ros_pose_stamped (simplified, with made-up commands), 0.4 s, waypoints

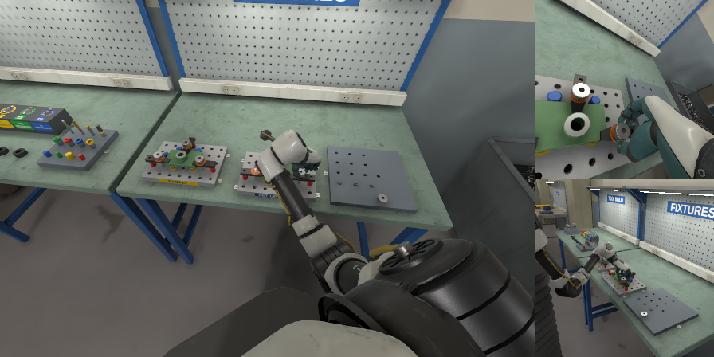R 454 -400 948, 0 0 -100, 33 -94 0, 27, tips 12 26 124, 26 67 125, 6 68 125, -10 43 56, -22 41 51. Base. Head -30 50. Camera 61 -41 1535, 55 -32 -77, -50 -87 0
pose: {position: {x: 0.4539, y: -0.4001, z: 0.9478}, orientation: {x: 0.986, y: 0.166, z: -0.002, w: 0.000}}
gripper: {position: 0.0267}
thumb: {thumb_x: 0.0118, thumb_y: 0.0256, thumb_z: 0.1238}
index: {index_x: 0.0255, index_y: 0.0666, index_z: 0.1254}
middle: {middle_x: 0.0060, middle_y: 0.0681, middle_z: 0.1254}
ring: {ring_x: -0.0103, ring_y: 0.0431, ring_z: 0.0560}
little: {little_x: -0.0218, little_y: 0.0414, little_z: 0.0511}
base: {forward: 0.0000, left: 0.0000, turn_left: 0.000}
head: {pan: -0.522, tilt: 0.871}

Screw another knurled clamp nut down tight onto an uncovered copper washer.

pose: {position: {x: 0.4534, y: -0.4013, z: 0.9485}, orientation: {x: 0.855, y: 0.518, z: 0.000, w: -0.002}}
gripper: {position: 0.0290}
thumb: {thumb_x: 0.0147, thumb_y: 0.0276, thumb_z: 0.1248}
index: {index_x: 0.0242, index_y: 0.0654, index_z: 0.1254}
middle: {middle_x: 0.0065, middle_y: 0.0665, middle_z: 0.1254}
ring: {ring_x: -0.0103, ring_y: 0.0401, ring_z: 0.0657}
little: {little_x: -0.0206, little_y: 0.0388, little_z: 0.0595}
base: {forward: 0.0000, left: 0.0000, turn_left: 0.001}
